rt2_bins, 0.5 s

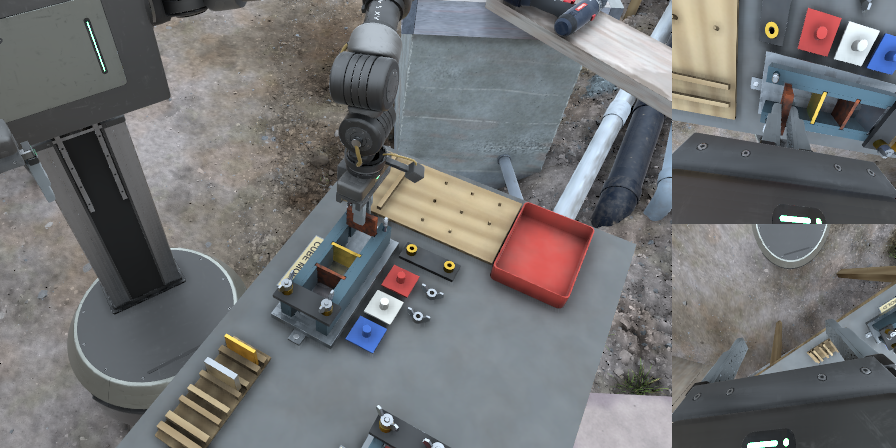R 361 -137 1138, 0 0 -100, 0 100 0, 110. L 490 378 944, 0 0 -100, 46 -89 0, 9. Base. Camera 1036 -24 1716, -54 35 -76, 53 85 1

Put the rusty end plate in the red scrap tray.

0 128 128 128 128 128 128 0 143 144 171 121 112 155 254 128 128 128
